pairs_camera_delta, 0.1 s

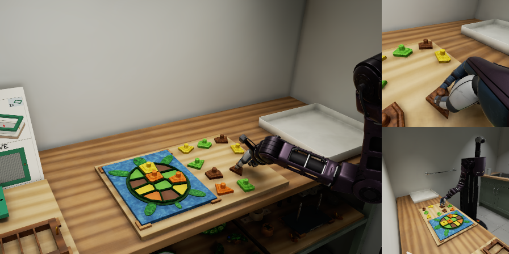R 160 122 1195, -57 59 57, 42 -38 82, 6, tips 13 25 104, 13 51 106, 6 37 62, -9 34 55, -18 33 50. Base. Camera 679, 4 -89 -45

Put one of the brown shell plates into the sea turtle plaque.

position x=+0 y=+0 z=+0 grip=-6 thumb thumb_x=+0 thumb_y=+3 thumb_z=+0 index index_x=+1 index_y=-4 index_z=-1 middle middle_x=+0 middle_y=+0 middle_z=-1 ring ring_x=+0 ring_y=+0 ring_z=+0 little little_x=+0 little_y=+0 little_z=+0 | base forward=+0 left=+0 turn_left=+0.0
